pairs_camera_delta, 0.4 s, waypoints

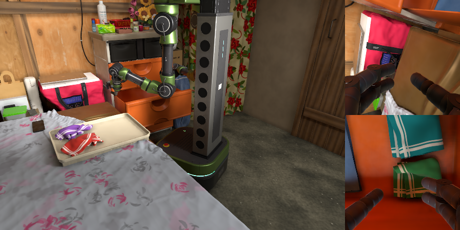R -45 -185 2111, -15 91 39, 83 -10 55, 53, tips 0 -35 145, 12 34 146, -12 34 147. L -439 -180 1687, -52 19 83, 44 90 7, 21, tips 0 20 145, 12 -18 147, -12 -18 147. Base. Camera 1192, 0 -91 -41

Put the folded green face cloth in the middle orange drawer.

R: position x=-4 y=-12 z=-6 rotation rx=+0.9 ry=-1.0 rz=+2.1 grip=-1 thumb thumb_x=+0 thumb_y=+0 thumb_z=+0 index index_x=+0 index_y=+0 index_z=+0 middle middle_x=+0 middle_y=+0 middle_z=+0 | L: position x=+0 y=+0 z=+0 grip=-1 thumb thumb_x=+0 thumb_y=+0 thumb_z=+0 index index_x=+0 index_y=+0 index_z=+0 middle middle_x=+0 middle_y=-1 middle_z=+0 | base forward=+0 left=+0 turn_left=+0.0
